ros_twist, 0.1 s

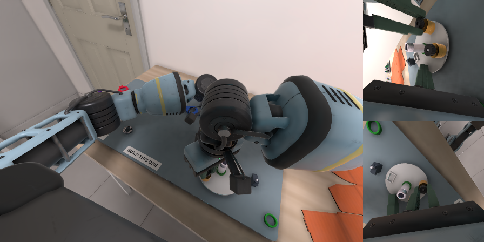R 389 31 57, 0 0 -100, -78 62 0, 19. L 473 -15 33, -59 -58 -56, 40 39 -83, 0. Base. Head 22 47. Camera 217 30 413, 63 26 -73, 38 -93 0

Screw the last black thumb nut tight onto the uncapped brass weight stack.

right_twist: {linear: {x: 0.000, y: 0.000, z: 0.000}, angular: {x: 0.01, y: 0.00, z: -2.25}}
right_gripper: {position: 0.009}
left_twist: {linear: {x: 0.000, y: 0.000, z: 0.000}, angular: {x: 0.00, y: 0.00, z: 0.00}}
left_gripper: {position: 0.000}
cmd_vel: {linear: {x: 0.000, y: 0.000}, angular: {z: 0.00}}
head: {pan: 0.00, tilt: 0.00}
